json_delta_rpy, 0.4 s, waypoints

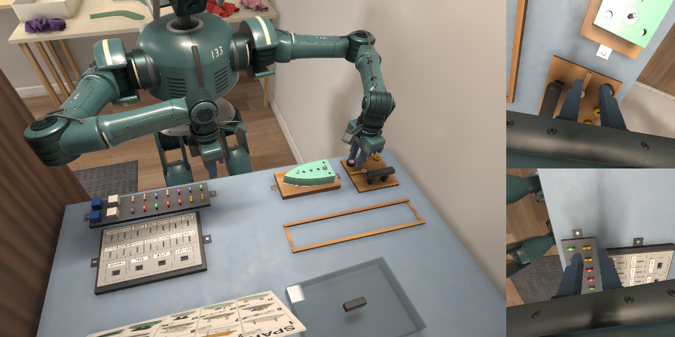R 359 -42 151, -1 0 -100, 100 0 -1, 23. L 414 397 81, 0 0 -100, -100 -4 0, 24. Base. Camera 893 -123 743, -63 24 -74, 35 94 0

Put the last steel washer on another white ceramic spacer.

{"right": {"position": {"x": 0.0, "y": 0.1, "z": 0.0}, "rotation": {"roll": -0.3, "pitch": 0.0, "yaw": 0.0}}, "left": {"position": {"x": 8.2, "y": 45.9, "z": -15.7}, "rotation": {"roll": 0.1, "pitch": -0.2, "yaw": 4.7}}, "base": {"forward": 0.1, "left": 0.1, "turn_left": 0.0}}
